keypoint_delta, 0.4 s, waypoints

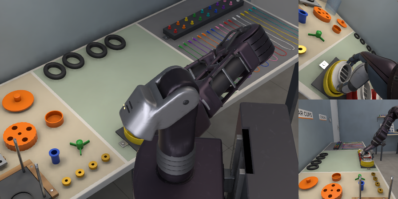R -40 1004 1008, 0 100 0, -67 0 74, 63, tips 13 1 104, 20 77 105, 5 77 104, -9 35 49, -18 35 44. Base. Camera 1061, -1 67 74, 100 1 0

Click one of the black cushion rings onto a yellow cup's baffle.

R474478509512501486488500513t500488499i500510500m501513501r500498505l500499503 B500500500
